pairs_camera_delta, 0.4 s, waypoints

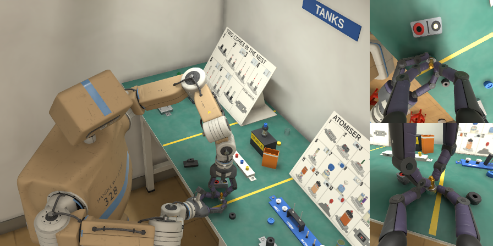R 129 279 1602, 75 -12 65, 61 49 -62, 20, tips 0 -19 146, 0 18 146. L 133 254 1588, 0 78 62, 100 5 -6, 7, tips 0 12 145, 0 -12 146. Base. Camera 1227, -1 -78 -62

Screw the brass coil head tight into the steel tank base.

R: position x=+0 y=+0 z=+1 grip=-15 thumb thumb_x=+0 thumb_y=+5 thumb_z=-1 index index_x=+0 index_y=-4 index_z=-1 | L: position x=-1 y=+2 z=+2 rotation rx=+0.0 ry=+1.1 rz=+1.0 grip=-7 thumb thumb_x=+0 thumb_y=-14 thumb_z=-7 index index_x=+0 index_y=+21 index_z=-10 | base forward=+0 left=+0 turn_left=-0.1
